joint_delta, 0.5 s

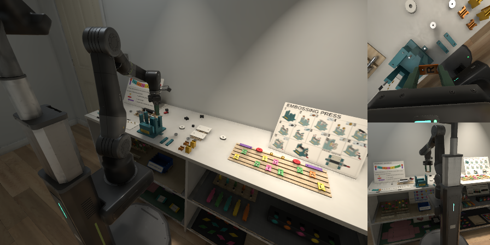R joints -18 15 100 -1 64 59, 433 51 187, 1 -1 -100, -64 -76 0, 45. Torso joints 401. Base. Camera -312 -596 654, 75 45 -49, 52 -86 1

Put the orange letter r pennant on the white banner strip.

R333542442506517838490 B500500500
